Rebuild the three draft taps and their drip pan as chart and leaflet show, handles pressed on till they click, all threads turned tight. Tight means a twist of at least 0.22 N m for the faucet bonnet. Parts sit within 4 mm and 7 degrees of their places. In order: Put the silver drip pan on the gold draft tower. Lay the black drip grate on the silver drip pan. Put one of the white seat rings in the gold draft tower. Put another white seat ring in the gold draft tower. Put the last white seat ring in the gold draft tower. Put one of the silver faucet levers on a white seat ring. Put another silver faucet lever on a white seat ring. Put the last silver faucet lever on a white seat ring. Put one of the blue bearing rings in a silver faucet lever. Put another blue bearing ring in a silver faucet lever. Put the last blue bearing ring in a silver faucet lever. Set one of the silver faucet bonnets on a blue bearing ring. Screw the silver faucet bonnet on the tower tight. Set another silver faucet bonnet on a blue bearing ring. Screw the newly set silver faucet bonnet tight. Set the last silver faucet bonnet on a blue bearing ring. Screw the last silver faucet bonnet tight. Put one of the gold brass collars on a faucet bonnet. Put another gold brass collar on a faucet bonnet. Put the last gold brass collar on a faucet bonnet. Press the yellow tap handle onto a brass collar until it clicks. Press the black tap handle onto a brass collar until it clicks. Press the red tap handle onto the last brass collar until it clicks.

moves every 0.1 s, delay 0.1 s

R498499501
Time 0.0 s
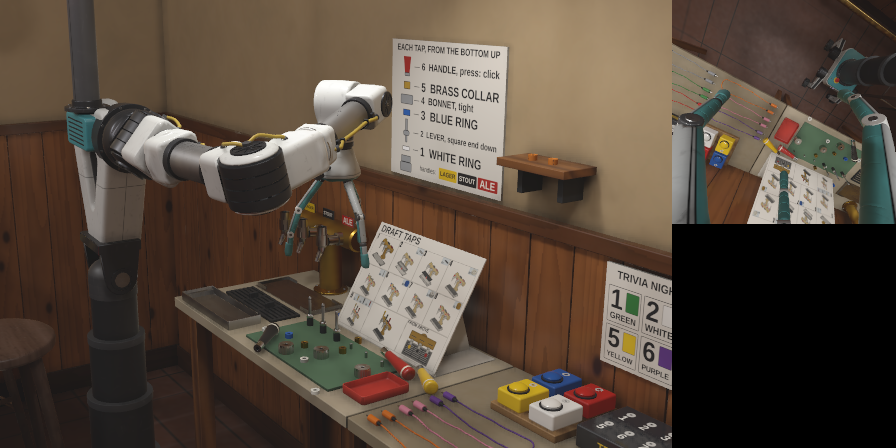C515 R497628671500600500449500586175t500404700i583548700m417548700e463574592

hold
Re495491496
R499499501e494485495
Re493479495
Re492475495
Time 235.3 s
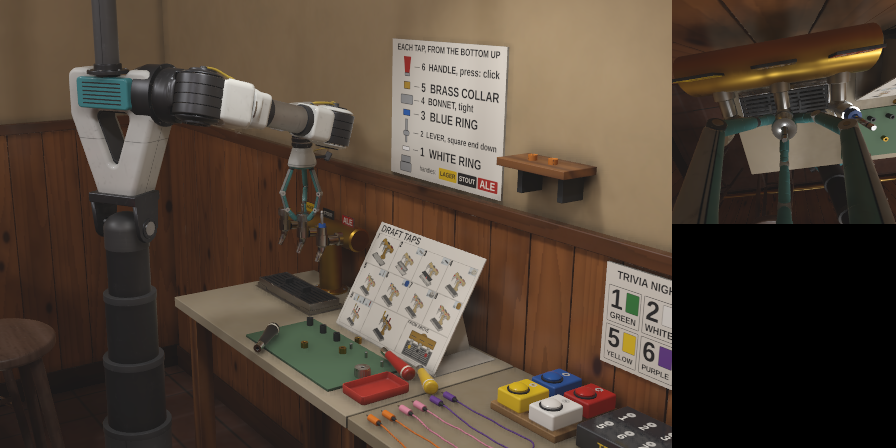C515 R474664883500600500480500402031t500479699i520511699m481512699e493585793

R498500500500568500500t500513496m516489494
R498500500500568500500
R498500500499568500500
R498500500499568500500
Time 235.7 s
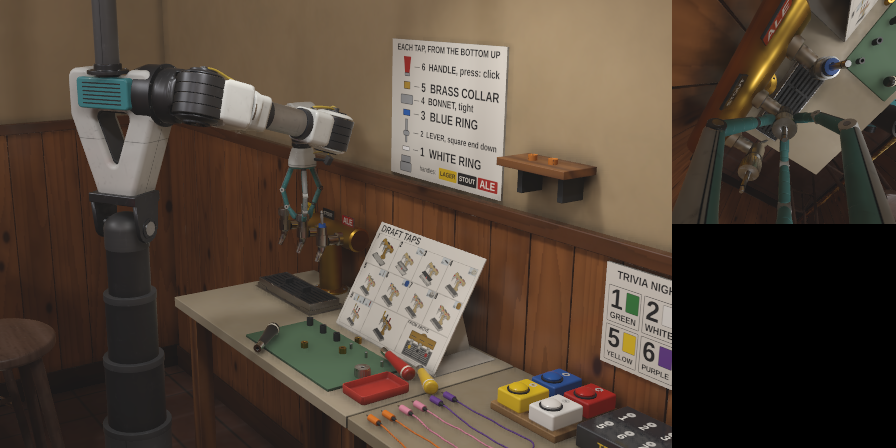C515 R474664883500600500416500446031t500479699i520511699m481512699e492588792

R498500500500568500500
R498499500500568500500e496509500
R498500500500568500500
R498500500500568500500i481492494m515488495
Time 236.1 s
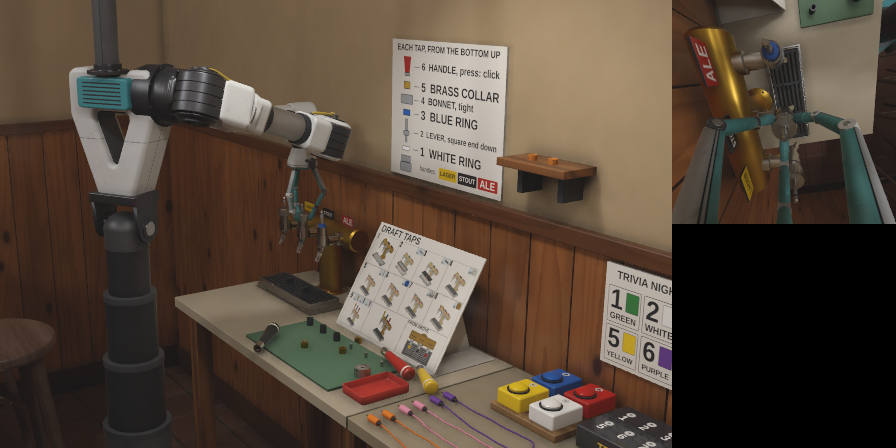C515 R474664883500600500403500523031t500478699i520510699m481512699e491592792

R498500500500568500500
R498500500500568500500
R498499501500568500500e494511501
R498500501500568500500
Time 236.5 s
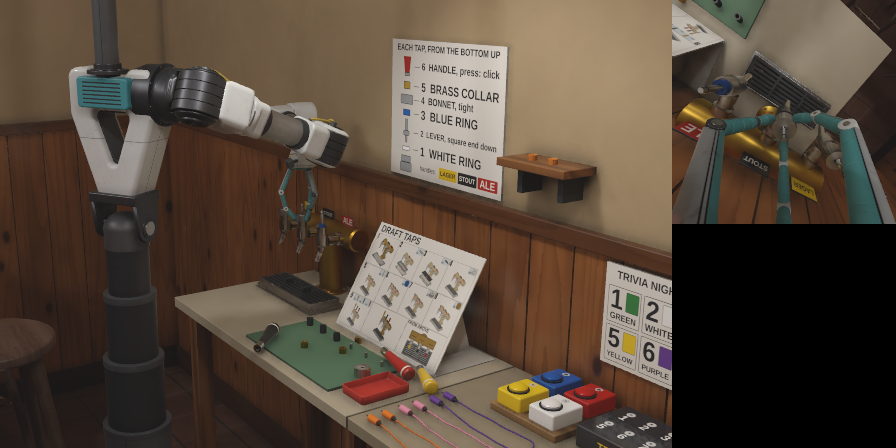C515 R474664883500600500449500586031t500478699i519511699m480511699e489596792

R499500501500568499500
R499500500500568500500
R499500500500568500500i483492494m517491494
R499500500500568500500e491512501
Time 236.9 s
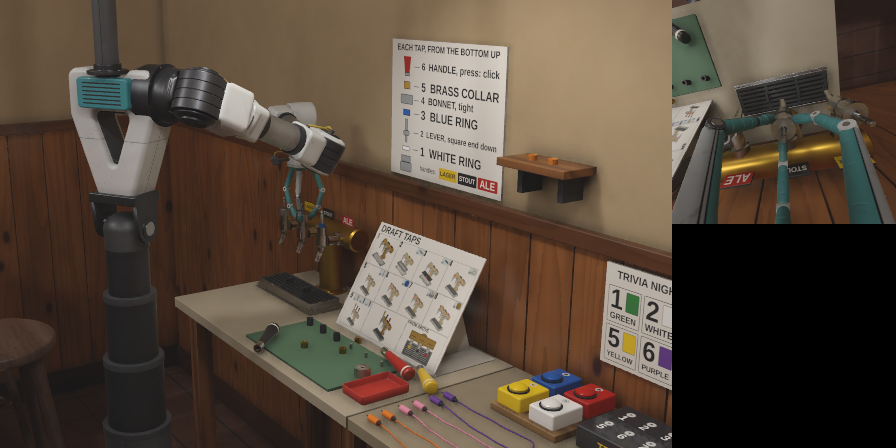C515 R474664883500600500526500596031t500478699i518511699m479510699e487600792

R499500500500568500500
R499500500500568499500
R499500500500568500500
R499499500500568500500
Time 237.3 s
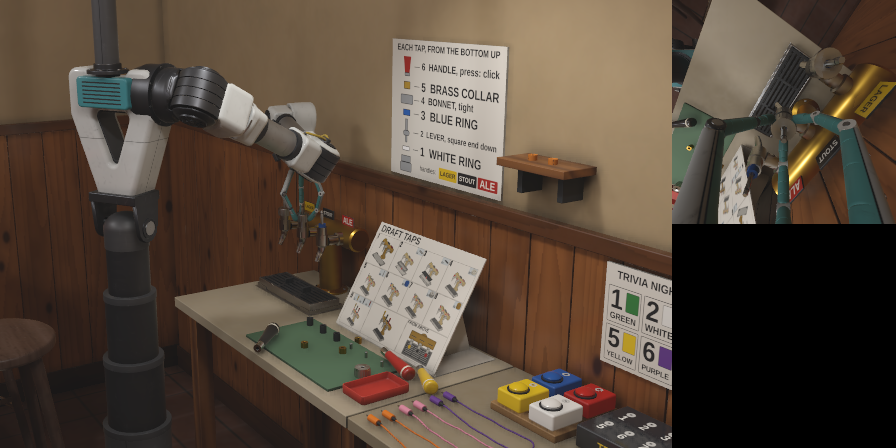C515 R474664883500600500588500548031t500478699i518511699m480511699e483605792

R499500500500568500500e486514503
R499500499500568499500
R499500499500568499500
R499500499499564500500t500510498i488493496m513492496
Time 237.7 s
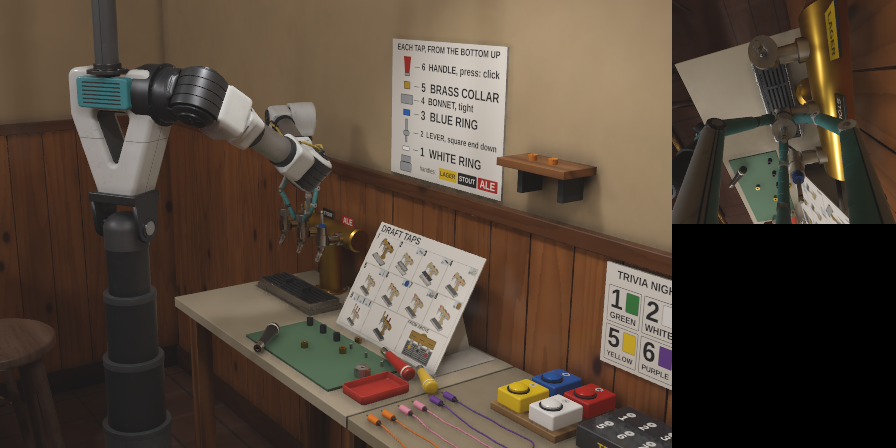C515 R474664883500600500595500470031t500478699i518511699m480511699e478610793

R499500499499545500500t500503499i496498499m504497499e489508503
R499500499500524500500t500499500i500501500m499500500
Rt500499500i500501500
Rt500498500i501501500m498501500
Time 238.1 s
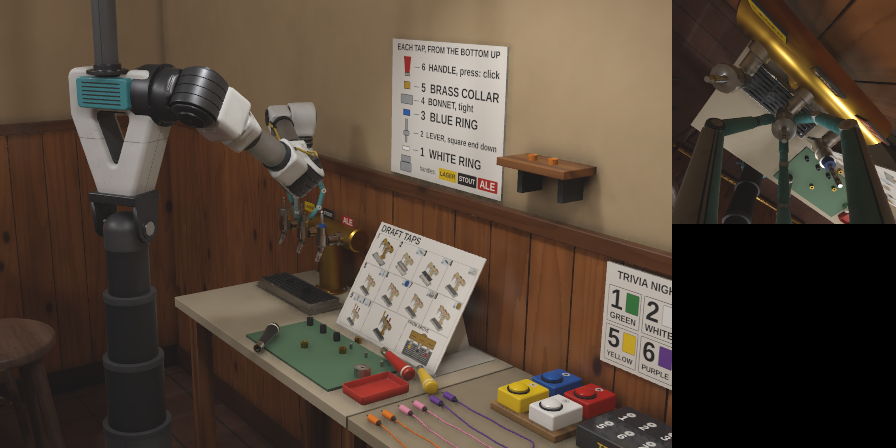C515 R474664883499600500570500428034t500477699i520512699m479512699e474614794

Rt500498500i501501500m498501500
Rt500495500i504503500m496502500
Rt500495500i504502500m497502500
R498498500i504502500
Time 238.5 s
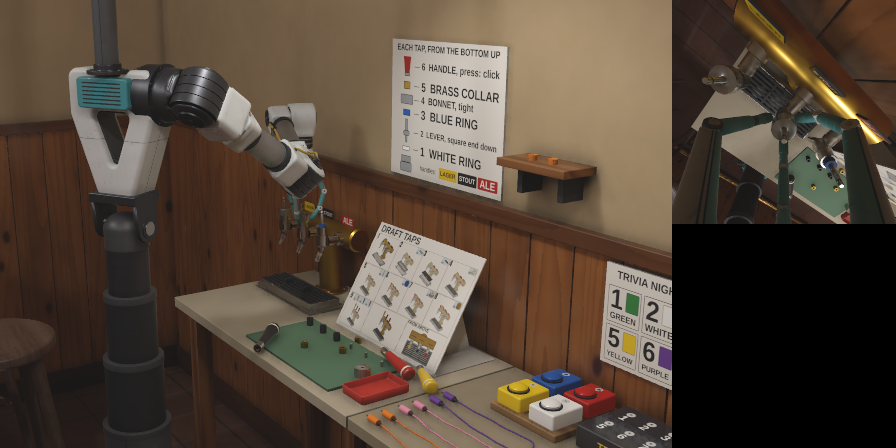C515 R474665883499600500569500428041t500473699i523514699m476513699e474614793

Rm499501500
hold
hold
R499499499500478500500
R499499499500456500500
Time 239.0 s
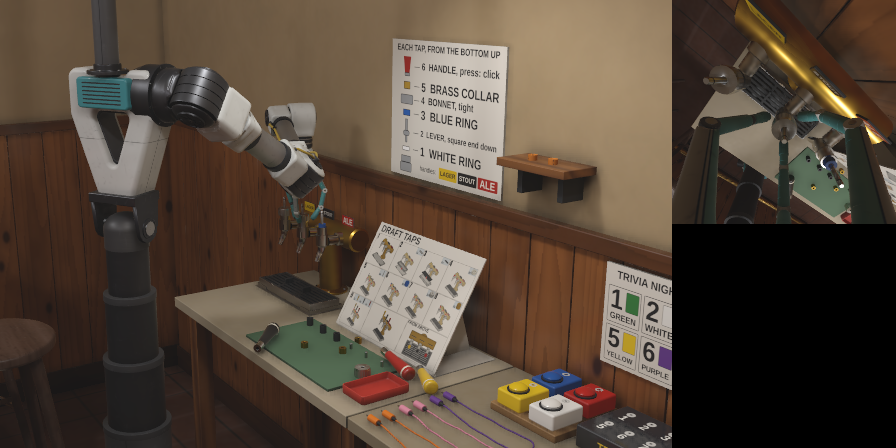C515 R474665883499600500570500428046t500470699i526515699m474514699e474614793

R499498499500440500500
R499498499500436500500e518483498
R498498500500435500500
R499499499500434500500
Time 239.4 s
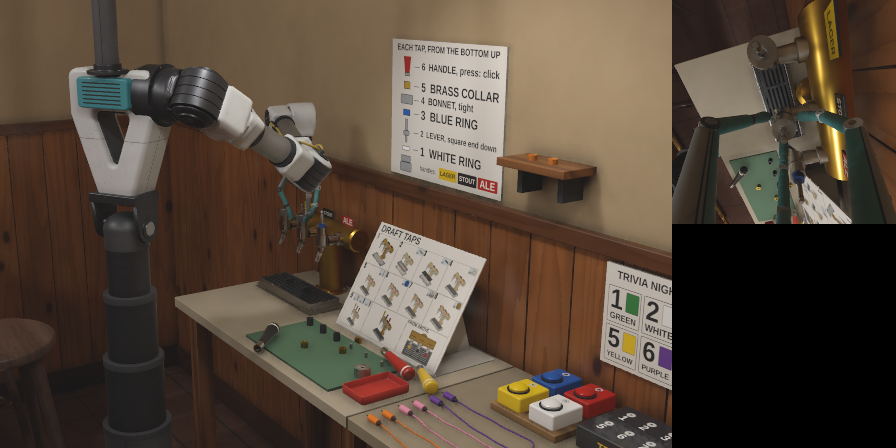C515 R474665883500600500599500488046t500470699i526515699m474515699e478610793

R498499499500434500500
R499499499500434500500
R498498500500434501500e512483499
R499498499500434501500
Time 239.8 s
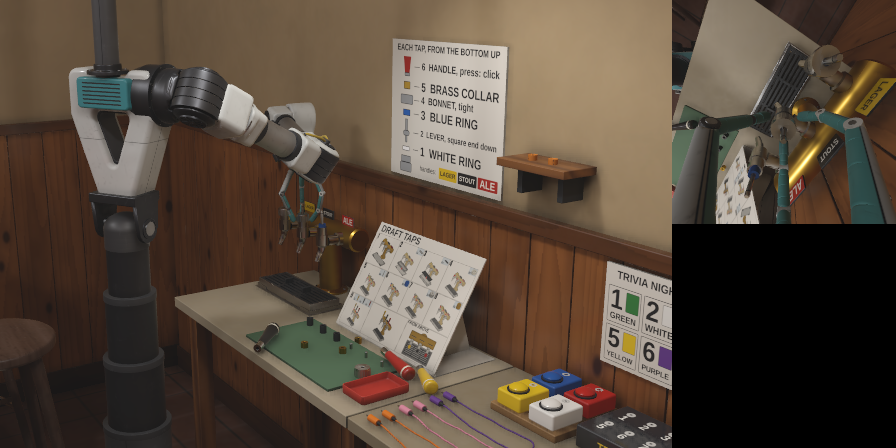C515 R474665883500600500579500562046t500470699i526515699m474515699e483605792

R499498499500434501500
R499499499500434500500
R499499500500434500500
R499499500500434500500
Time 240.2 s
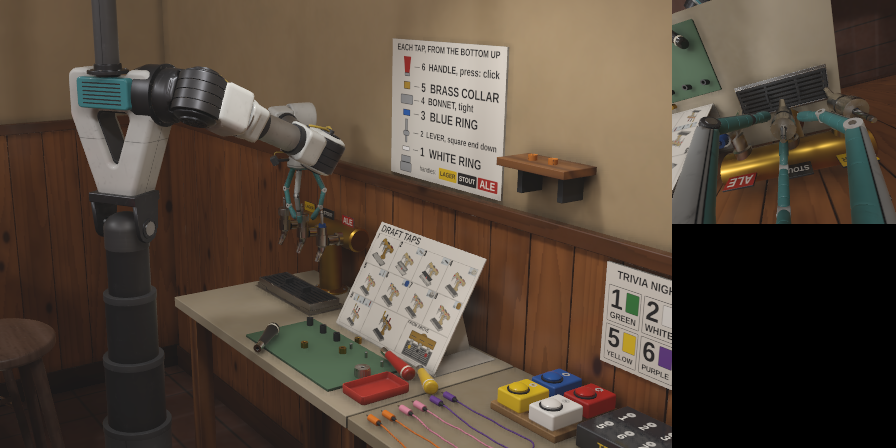C515 R474665883500600500512500599046t500470699i526515699m474515699e486600792

R498498500500434501500e507485502
R498499499500433500500
R498498499500433500500
R499499499500434500500
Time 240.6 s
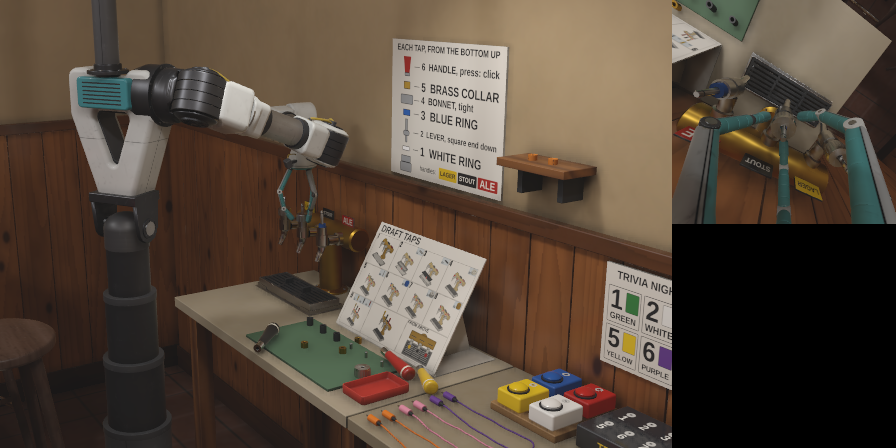C515 R474665883500600500438500578046t500470699i526515699m474515699e489596792

R499498499500434501500
R499499499500434501500
R498498499500434500500e504489501
R498498500501434500500
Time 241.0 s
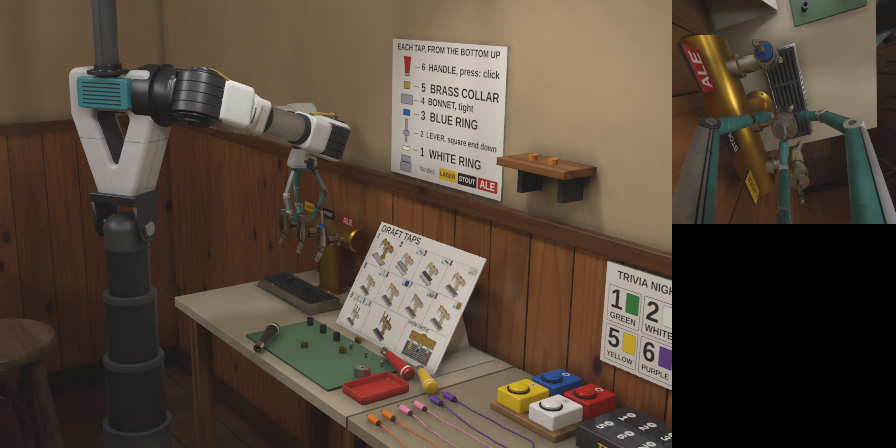C515 R474665883500600499401500511046t500470699i526515699m474515699e491592792

R498498500501434500500
R499499499500434500500
R499499499500434500500e503489502
R498499499500434500500t500502500i499499500m502499500
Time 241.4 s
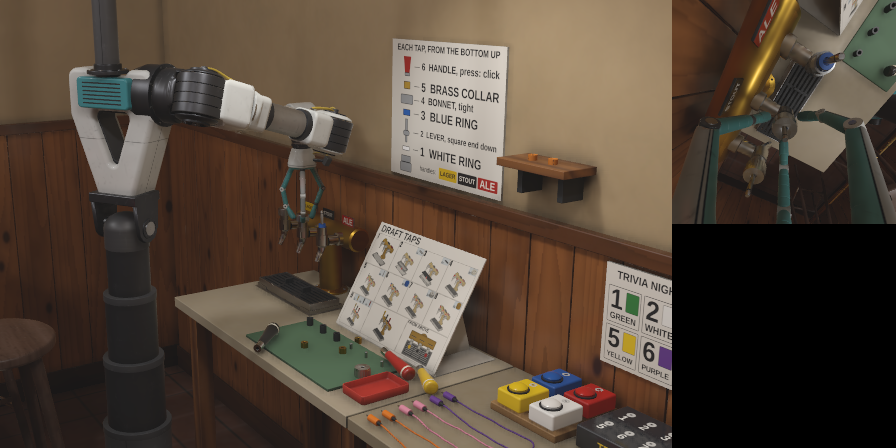C515 R474665883500600500422500438046t500470699i526515699m474515699e492589793

R499498499500433500500t500504500i497498500m504498500
R498498499500437500500
R499499499500455500500t500504500i497498500m504498500
R500498499t500504500i497498500m504498500
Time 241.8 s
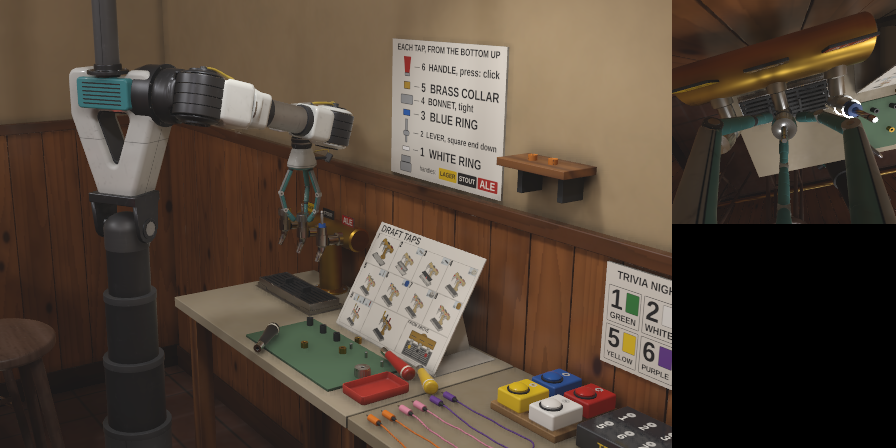C515 R474665883500600499487499401039t500474699i523513699m478513699e493586793

R500499498t500504500i497498500m504498500
Rt500504500i497498500m500501500
Rt500499500i497498500m500501500
Rt500504499i496498499m506498498
Rt500509497i491495497m513493496
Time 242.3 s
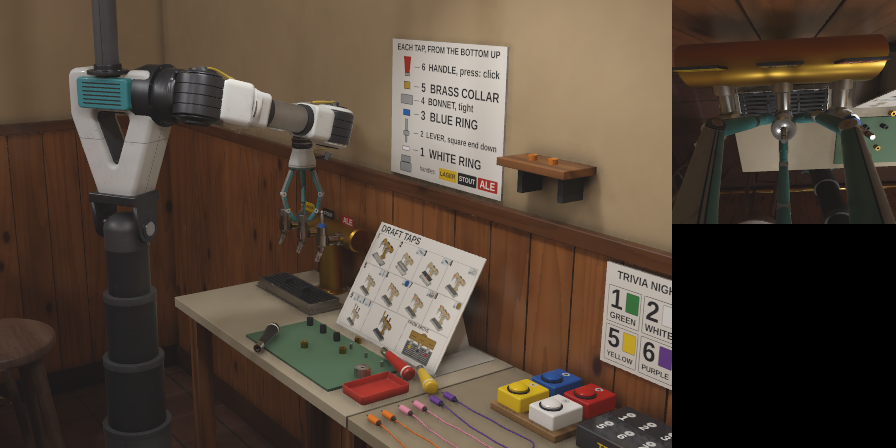C515 R474665883500600499499499400036t500476700i520512699m478512700e493585793

Rt500511497i490494497m515492496
R499499499500511500500
R499498499500532500500m513492496
R499499499500551500500e499504499
R499499499500562499500t500510497i488496497m512491496
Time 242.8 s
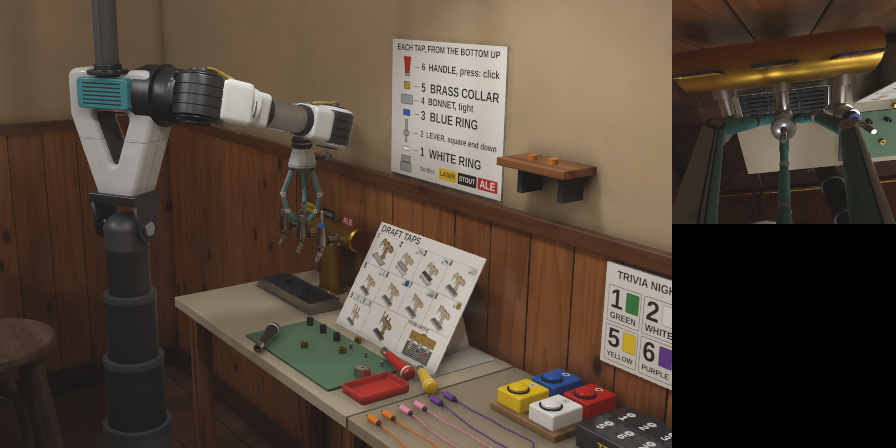C515 R474665882500600499486499401032t500477699i520510699m480512699e493586793

R499499499500565499500i489496497m511491496
R499499499500566499500i489495497m512490496
R499499499500567500500t500510497i488494496m513489495
R499498499500567500500t500509498i490495497m511490496
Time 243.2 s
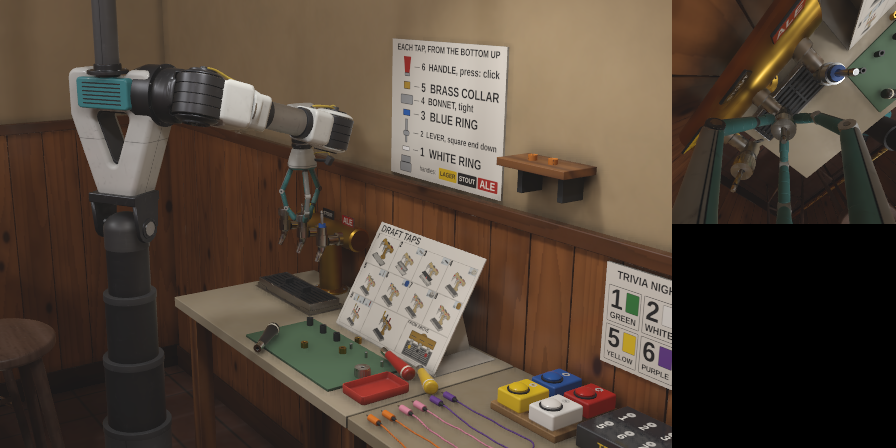C515 R474665882500600500422500437032t500478699i519511699m480512699e493588792

R499499500500566500500e496508501
R499499500500566499500
R499499500500566499500i489495497
R499499499500567500500t500509498i486494496m513488496
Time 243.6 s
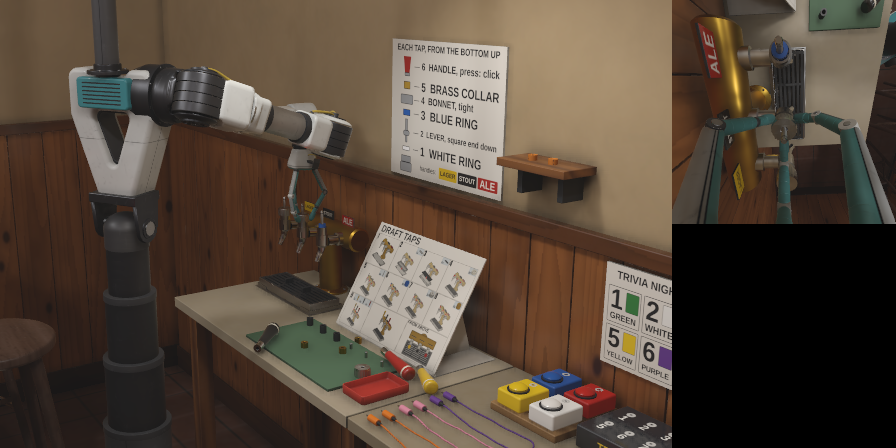C515 R474665882500600500401500511032t500478699i520511699m480512699e491591792

R499499500500566500500t500511497i485493495m514487495
R499499499500566500500t500510498i486494496m512488496e495510501
R499499500500566499500t500511497i485492495m514488495
R499499499500567499500t500512496i483492494m516487494
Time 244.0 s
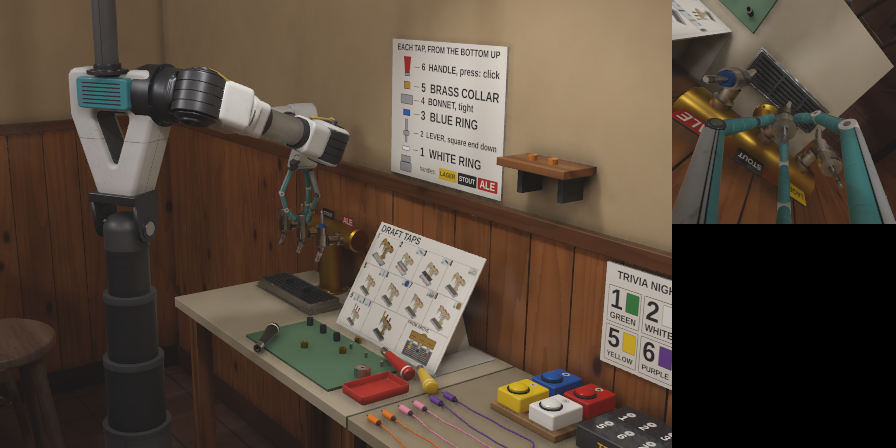C515 R474665882499600500437500578032t500478699i520511699m480511699e490595792

R500499499500567500500t500513496m515487494
R500499499500566500500
R500499499500566500500e492512501
R500499499499566500500
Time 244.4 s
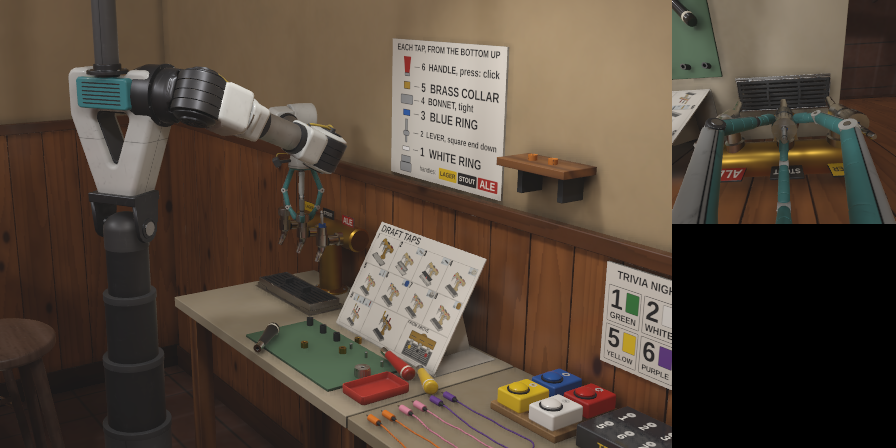C515 R474665882500600500511500599032t500478699i520511699m481511699e487600791

R500499499499567500500
R500499499500567499500
R500499499500566499500e489513502
R499499499500566499500
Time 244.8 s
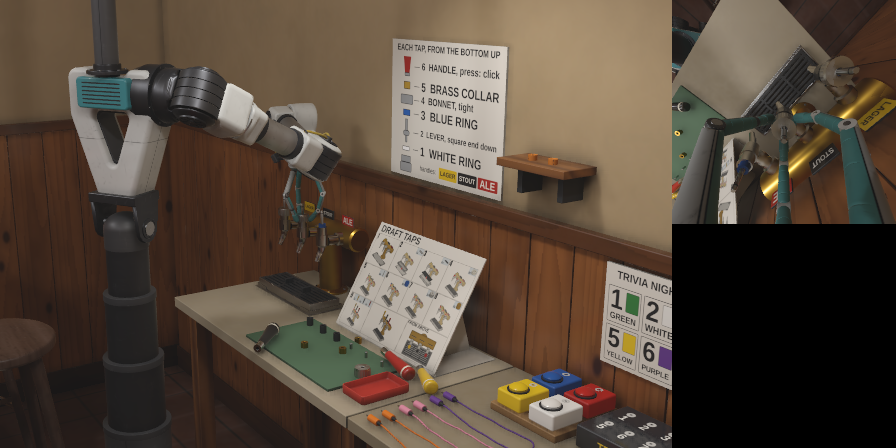C515 R474665883499600500578501562032t500478699i520511699m481511699e484605792

R500499499500566500500
R499499499500566500500e486513503
R499499499499566500500
R499498499499566499500t500512497i485495496m513489495
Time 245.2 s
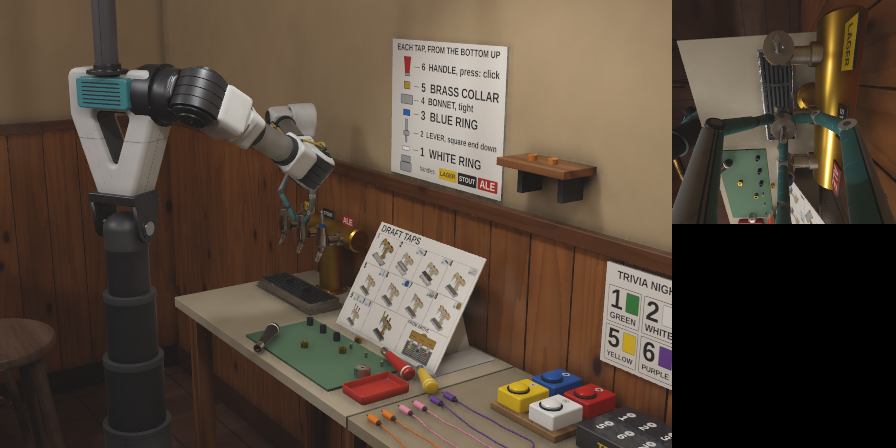C515 R474665883499600500599501489032t500477699i519510698m480510699e480610792

R499499499500555499500t500506499i493498498m507494498
R499499499500534499500t500501500i501500500m501500500
Rt500499500m500501500
R499499499t500499500i502501500m499501500
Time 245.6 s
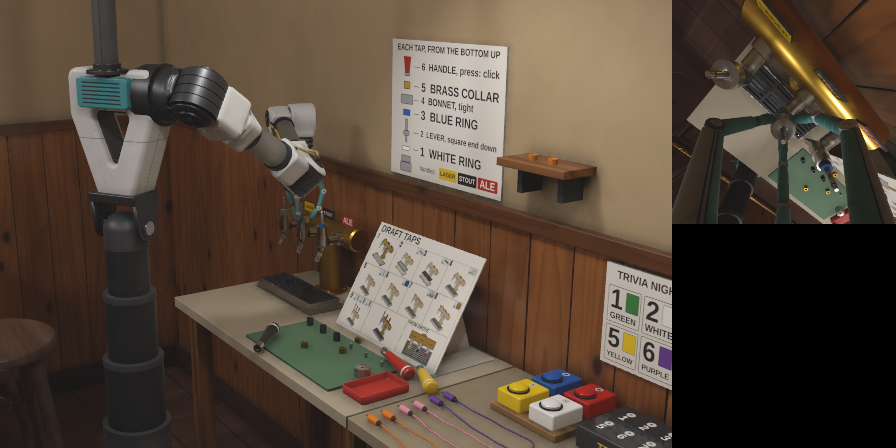C515 R474665883500600500572500431033t500476699i520511698m479510699e474614793

Rt500499500i502501500m498501500
Rt500498500i503502500m498501500
Rt500496499i503502500m497502499
R498498499m498501500
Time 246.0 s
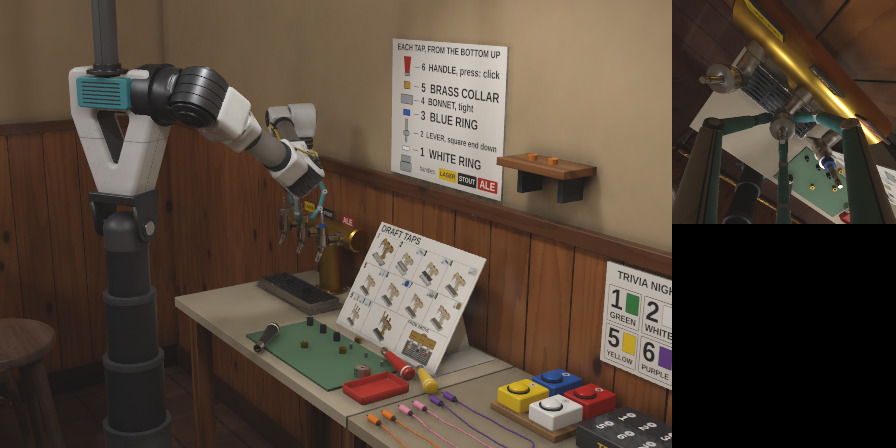C515 R474665882500600500569500428038t500474699i522512699m477512700e474614793

Rt500498500m498502500
Ri501501501
Ri501502501
Rm499501500
Ri501501500
hold
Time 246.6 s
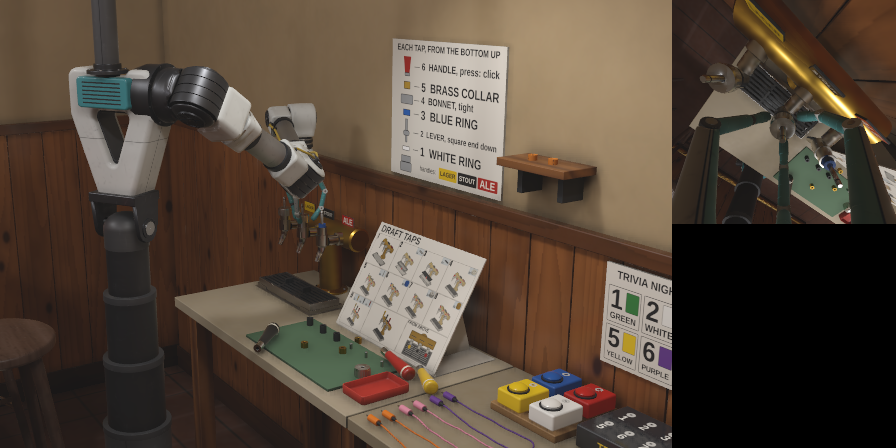C515 R474665882500600500570500428046t500471699i525515699m474515699e474614793

hold
R498499500500479500500e509492499
R498499500500457500500
R499498499500441500500
R499498499500435500500
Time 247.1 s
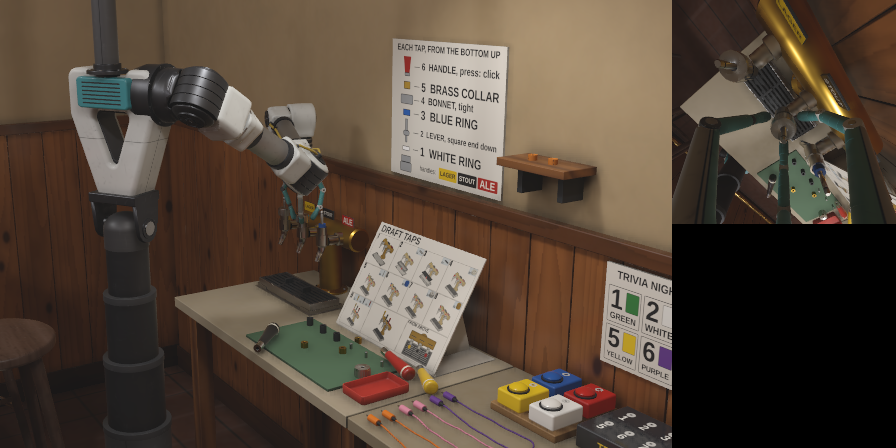C515 R474665883500600499588500452046t500471699i526515699m474515699e476612793

R499498499500434501500
R499499499500434501500e516483498
R499499500500434501500
R499499499500434500500
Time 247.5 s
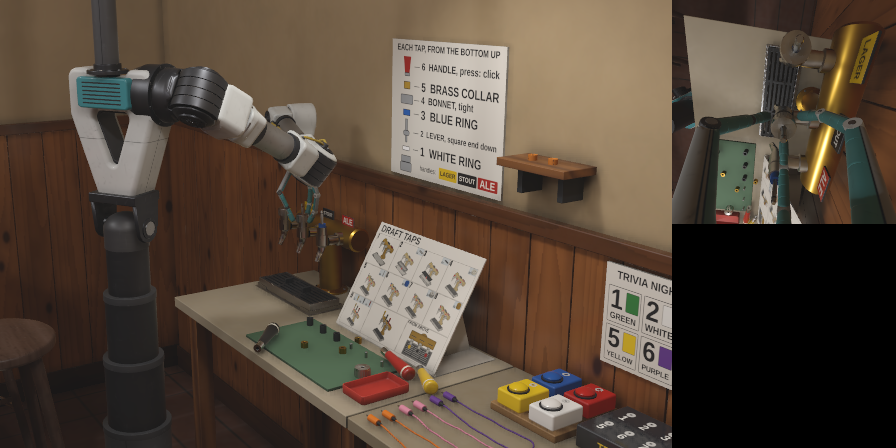C515 R474665882500600499596500527046t500471699i526515699m474515699e481607792

R498498499500434500500
R498498499500434501500
R498498499500434501500
R499499500500434501500e510484500
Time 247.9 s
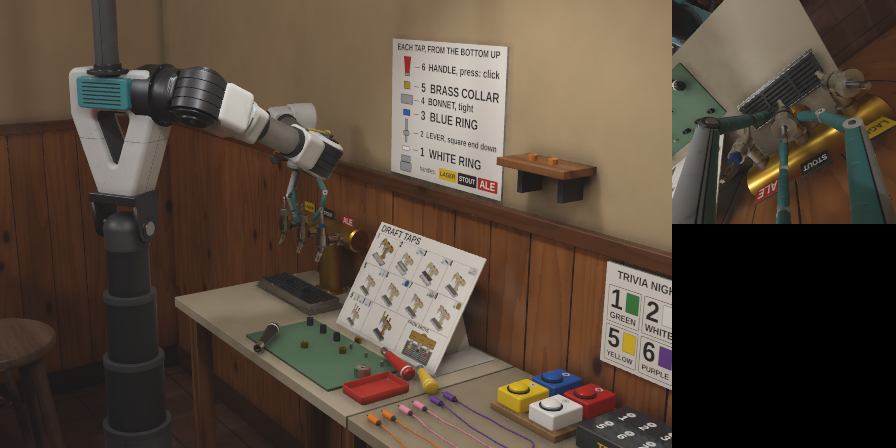C515 R474665882500600499548501588046t500471699i526515699m474515699e485602792

R499499500500434500500
R499499499500434500500
R498498499500434500500
R499498499500434501500
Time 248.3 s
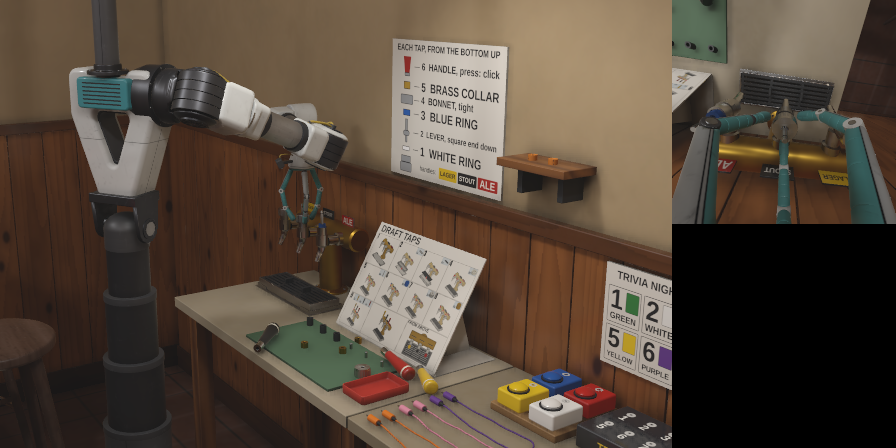C515 R474665882500600499472501596046t500471699i526515699m474515699e488598792

R499498500500434501500
R499499499500434500500e505487501
R498498500501434500500
R498499499500434500500
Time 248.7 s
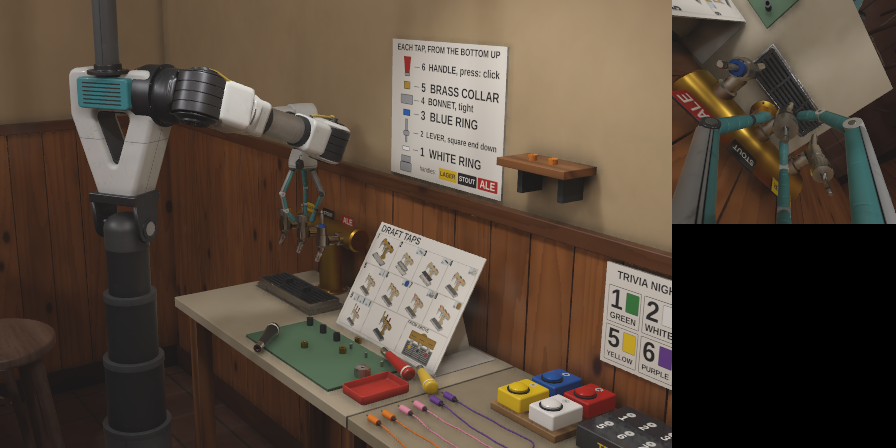C515 R474665883500600500413500548046t500471699i526515699m474515699e490594792

R498499499500434500500
R499499500500434500500
R499499499500434500500
R499498499500434500500e504489501
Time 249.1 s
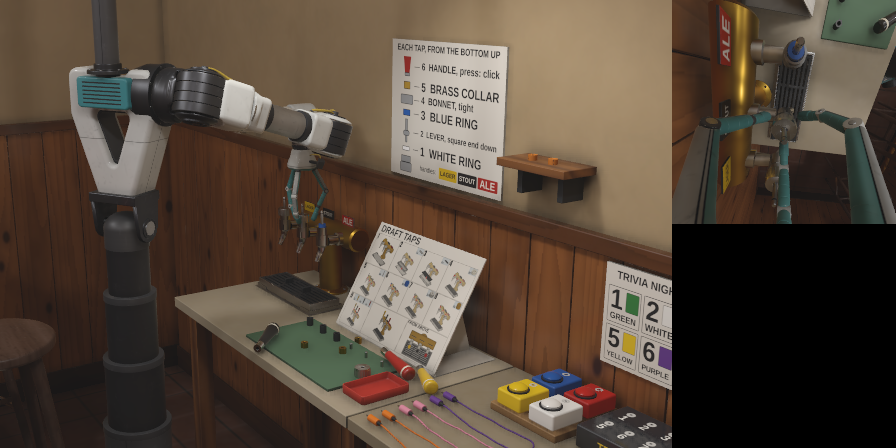C515 R474665882500600499404500472046t500471699i526515699m474515699e492590792

R498498499500434500500
R498498499500434500500t500502500i498499500m502499500
R498498500500434501500t500504500i496498500m504498500
R498499499500437501500t500504500m504498500
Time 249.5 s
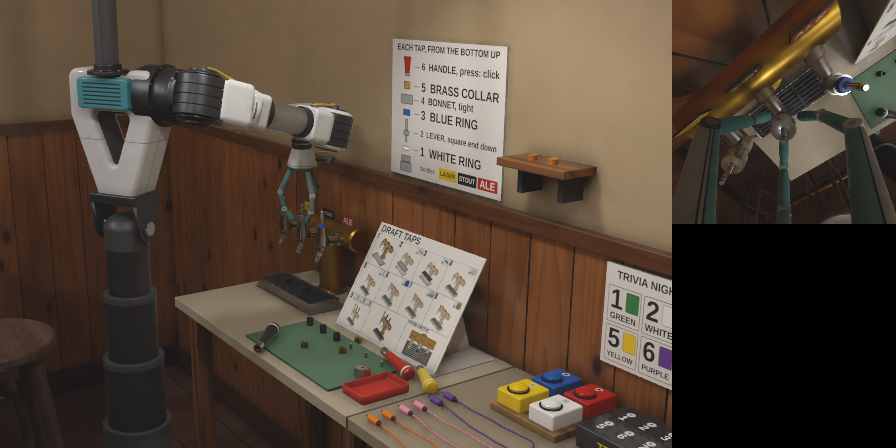C515 R474665882500600499452500413045t500472699i525515699m475514699e493587793

R499499500501456500500t500504500i496498500m504498500
R499498500501477500500t500504500i496498500m504498500
R499499499500492500500t500504500i496498500m504498500
Rt500499500i496498500m500501500
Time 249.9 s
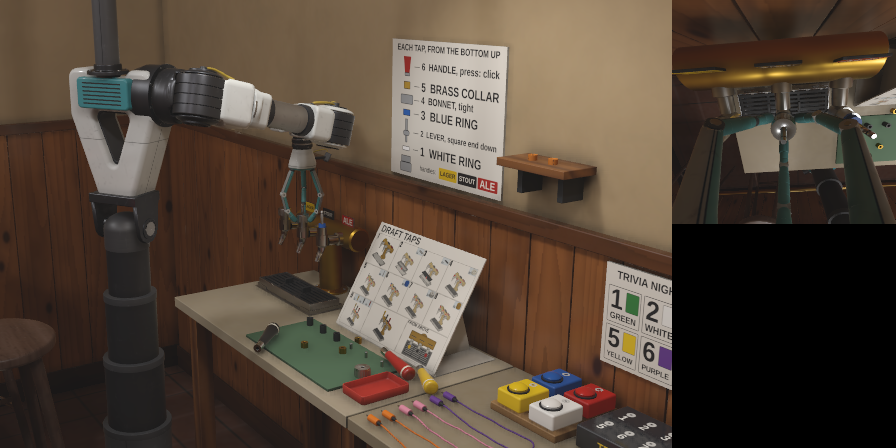C515 R474665883500600500498500400035t500476699i520512699m478512700e493585793

Rt500501500i499499500m502499500
Rt500507498i493496498m509495497
Rt500512497i489493496m514491495
hold
R498498499500512500500m512492496
